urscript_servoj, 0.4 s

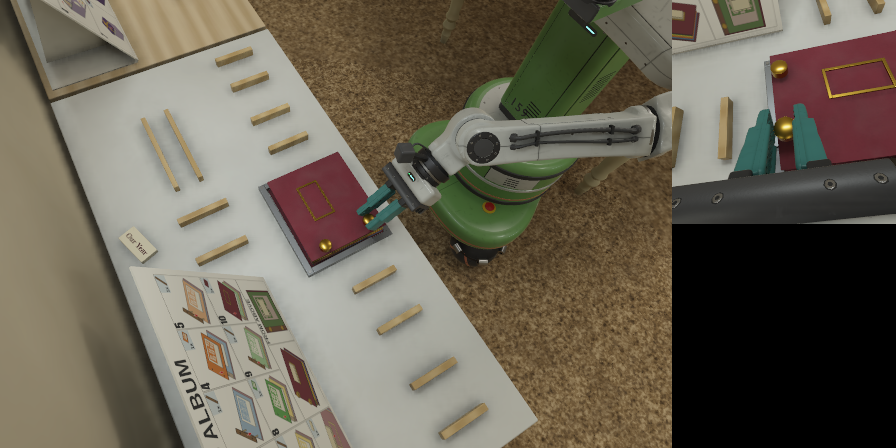R joints -105 84 113 132 -28 -38 124, 702 191 75, 78 0 -62, 0 -100 0, 21. Torso joints 395. Base. Camera 966 440 773, -26 -34 -90, -87 50 6
servoj([-1.8254, 1.4623, 1.9792, 2.3125, -0.4800, -0.6626, 2.1708])
rq_move(197)
set_torso([0.395])
set_base([0.000, 0.000, 0.0000])

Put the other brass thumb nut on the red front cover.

servoj([-1.8242, 1.4445, 1.9857, 2.3051, -0.4639, -0.6716, 2.1682])
rq_move(228)
set_base([0.000, 0.000, -0.0001])
